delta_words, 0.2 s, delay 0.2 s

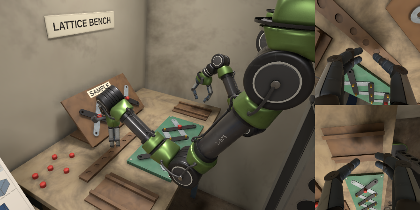R 275 517 1073, 1 100 0, 89 -1 -45, 35, tips 0 -26 145, 12 25 146, -12 26 147. L -151 561 706, 4 100 -6, -15 7 99, 23, tips 0 21 146, 12 -19 147, -12 -20 146. Base. Camera 613, 2 47 88, 100 -5 0

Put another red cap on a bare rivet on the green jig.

R right 0 open 1t500500500i500499500m500500500 L left 102 near 52 tipnear 1 ccw 9 open 1t500500500i500500500m500500500 B500500500
